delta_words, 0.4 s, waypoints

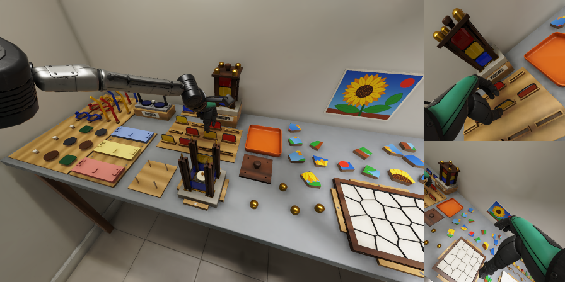R 410 45 189, 0 100 1, 16 -1 99, 96, tips 15 -12 123, 21 106 124, 4 106 125, -13 107 122, -28 104 102. L -19 393 509, 0 100 1, -29 1 -96, 27, tips 15 -26 125, 24 -68 125, 7 -68 125, -10 -40 66, -22 -39 59. Base. Head 9 33. Camera 463, -2 68 73, 100 3 0

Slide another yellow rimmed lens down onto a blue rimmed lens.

R right 0 L down 25 near 1 tipaway 0 close 18t500490500i500510500m500510500r500500500l500500500 B500500500
